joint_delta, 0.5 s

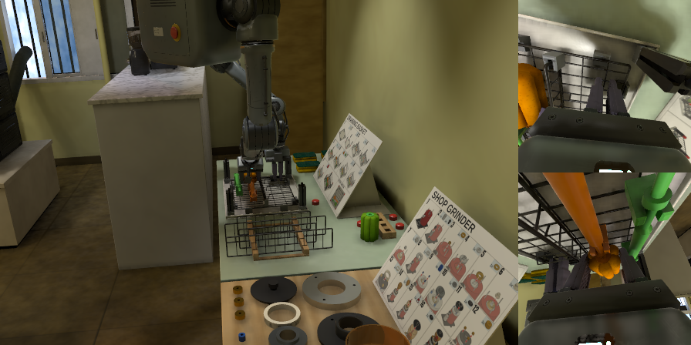R joints -5 6 -55 79 2 -31 0, 300 129 63, 38 52 -76, -81 59 0, 53. L joints 56 11 -113 59 -48 -14 13, 423 102 36, -1 0 -100, 81 -59 0, 12. Torso joints 615. Base. Camera -873 -1286 742, 61 71 -34, 75 -66 -4

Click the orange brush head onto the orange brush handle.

R481530502531497496501490 L488489495477514503492500 T499 B500500500
